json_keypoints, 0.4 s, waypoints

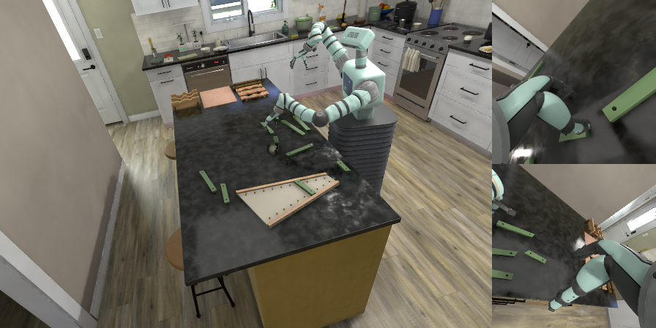R 378 -157 342, 0 0 -100, 98 -20 0, 81, tips 13 -10 103, 18 89 104, 3 90 105. L 606 127 66, 0 0 -100, -92 -40 0, 42, tips 12 -12 104, 17 -66 105, 3 -66 105. Base. Camera 673 1664 976, 7 -79 -61, -99 1 -12
{"right": {"points": [377.7, -157.2, 461.7, 328.7, -146.8, 341.6, 427.3, -166.7, 341.8], "thumb": [12.6, -10.3, 103.3], "index": [17.8, 89.0, 104.3], "middle": [3.4, 89.6, 105.3]}, "left": {"points": [606.6, 127.9, 185.8, 577.8, 115.1, 65.9, 634.7, 139.8, 65.7], "thumb": [12.2, -11.7, 104.3], "index": [17.3, -66.4, 105.2], "middle": [3.2, -66.4, 105.5]}, "base": [0.0, 0.0, 0.000]}

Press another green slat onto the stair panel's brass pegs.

{"right": {"points": [377.6, -158.0, 461.6, 328.6, -147.6, 341.5, 427.2, -167.4, 341.6]}, "left": {"points": [628.5, 27.9, 174.4, 599.2, 16.3, 54.5, 657.0, 39.1, 54.2], "thumb": [12.4, -11.4, 104.2], "index": [17.6, -66.0, 105.2], "middle": [2.3, -67.0, 105.4]}}
